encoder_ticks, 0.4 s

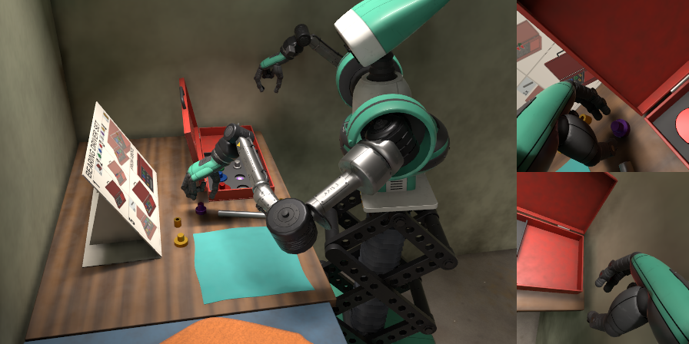R joints -23 57 60 137 67 -93 25, 361 -417 205, 0 -1 -100, 98 -18 0, 36, tips 15 21 125, 24 72 126, 6 72 125, -10 40 66, -21 40 59. L joints 63 36 -64 113 30 -90 67, 515 75 63, -1 0 -100, -100 -6 1, 35, tips 15 -22 124, 24 -72 126, 7 -72 125, -10 -40 66, -21 -39 60. Torso joints 220. Base. Camera 291 1181 810, 5 -86 -51, -100 -8 3
1786,2699,2732,3605,2816,993,2333,36,15,21,125,24,72,126,6,72,125,-10,40,66,-21,40,59,2761,2458,1319,3339,2390,1024,2812,35,15,-22,124,24,-72,126,7,-72,125,-10,-40,66,-21,-39,60,220,0,0,2048

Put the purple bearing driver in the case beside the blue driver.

1786,2699,2731,3604,2816,993,2333,36,15,21,125,24,72,126,6,72,125,-10,40,65,-21,40,59,2764,2445,1317,3321,2382,1025,2815,35,15,-22,124,24,-72,125,7,-72,125,-10,-41,66,-21,-39,60,220,0,0,2048
